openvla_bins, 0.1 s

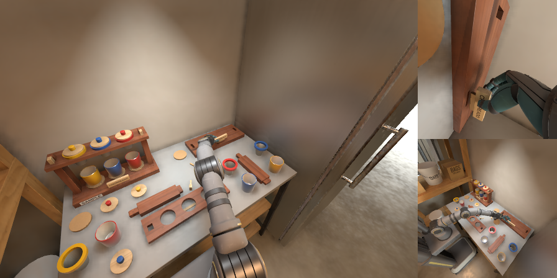R 50 3 1036, 72 8 68, -57 -49 66, 8, tips 12 28 104, 20 49 105, 5 48 105. Base. Camera 711, 0 -78 -62

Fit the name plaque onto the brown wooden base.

128 128 128 128 128 128 0 128 128 128 128 128 128 128 128 128 128 128 128
